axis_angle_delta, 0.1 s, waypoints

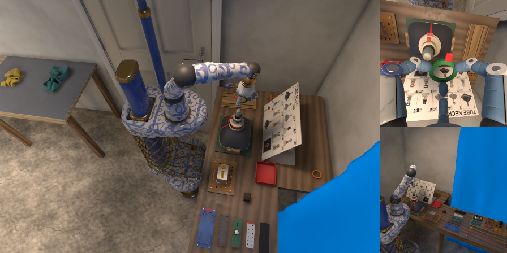R 421 62 337, -8 11 -99, 40 91 7, 45, tips 0 -31 134, 27 15 133, -26 15 133. Base. Camera 390 -774 1366, -17 51 -84, 98 20 -8

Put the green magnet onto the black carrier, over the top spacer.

position: -0.7 -3.1 -2.0; rotation: 0.17 -0.01 0.98 10.6; gripper: 3.1; thumb: 0.0 0.3 -0.1; index: -0.8 -0.5 -0.4; middle: 0.6 -0.4 -0.3
base: 0.0 0.0 -0.1
